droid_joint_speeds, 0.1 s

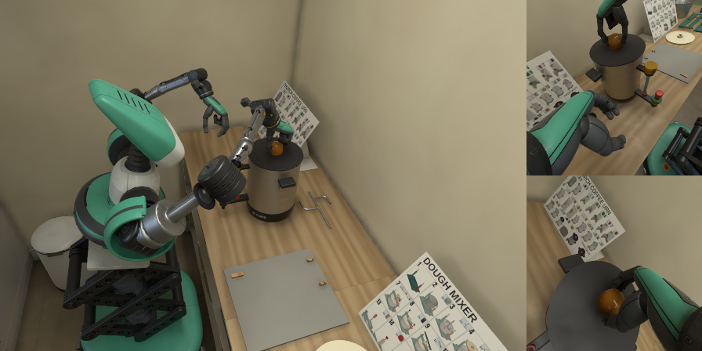R joints 148 13 -109 78 112 -65 35, 571 60 298, -3 -4 -100, 89 46 -5, 42, tips 14 16 124, 24 73 125, 6 74 125, -10 42 56, -22 42 51. L joints 115 91 -65 122 123 -86 24, 376 251 269, -30 -31 -90, -90 41 15, 37, tips 15 -20 124, 24 -73 125, 6 -73 125, -10 -40 66, -22 -39 60. Torso joints 145. Base. Camera 166 -917 1034, 27 72 -64, 95 -30 6

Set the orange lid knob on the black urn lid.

[-0.13, -0.50, 0.20, -0.42, -0.59, -1.15, 1.92, 0.72, 0.000, 0.000, 0.000, 0.000, 0.000, 0.000, 0.000, 0.000, 0.000, 0.000, 0.000, 0.000, 0.000, 0.000, 0.000, -0.01, 0.00, -0.01, 0.00, -0.01, 0.01, 0.00, 0.61, 0.000, 0.000, 0.000, 0.000, 0.000, 0.000, 0.000, 0.000, 0.000, 0.000, 0.000, 0.000, 0.000, 0.000, 0.000, 0.002, 0.000, 0.000, 0.00]
